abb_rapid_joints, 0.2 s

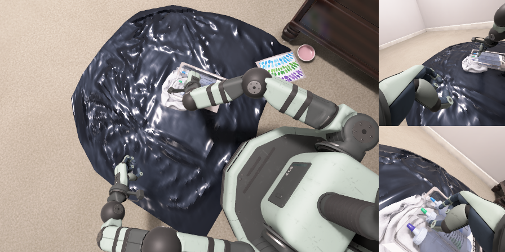R joints 90 -1 50 58 72 16 53, 608 -154 77, 28 10 -95, 30 -96 -1, 20, tips 13 16 105, 13 62 105, 5 37 63, -8 34 55. L joints 120 15 -30 82 -70 -12 -3, 538 240 226, -21 -51 -83, -93 37 1, 10, tips 14 -23 91, 15 -56 91, 5 -37 63, -8 -34 56. Torso joints 6. Camera 393 101 1122, 9 -10 -99, -81 -59 -1
T_ROB_R: MoveAbsJ [90.3,-0.8,49.9,58.2,71.6,16.1,53.5], vmax, fine, tool0;
T_ROB_R: g_MoveTo 20.2;
T_ROB_R: Set_thumb [12.7,16.5,104.7];
T_ROB_R: Set_index [12.9,62.1,105.2];
T_ROB_R: Set_middle [5.3,36.5,62.6];
T_ROB_R: Set_ring [-8.3,33.8,55.0];
T_ROB_L: MoveAbsJ [119.5,14.7,-29.9,81.6,-69.9,-11.5,-3.1], vmax, fine, tool0;
T_ROB_L: g_MoveTo 10.4;
T_ROB_L: Set_thumb [14.2,-23.1,90.6];
T_ROB_L: Set_index [14.6,-55.6,91.4];
T_ROB_L: Set_middle [5.3,-36.6,62.8];
T_ROB_L: Set_ring [-8.2,-33.8,55.9];
Set_torso [5.6];

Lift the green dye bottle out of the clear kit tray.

T_ROB_R: MoveAbsJ [88.2,-2.0,48.8,54.7,70.1,15.7,52.2], vmax, fine, tool0;
T_ROB_R: g_MoveTo 20.4;
T_ROB_R: Set_thumb [12.8,16.1,104.8];
T_ROB_R: Set_index [12.9,61.9,105.4];
T_ROB_R: Set_middle [5.3,36.5,62.9];
T_ROB_R: Set_ring [-9.1,33.8,55.5];
T_ROB_L: Set_thumb [14.2,-23.2,90.6];
T_ROB_L: Set_index [13.9,-55.4,91.7];
T_ROB_L: Set_middle [5.0,-36.7,63.2];
T_ROB_L: Set_ring [-8.2,-33.6,56.3];
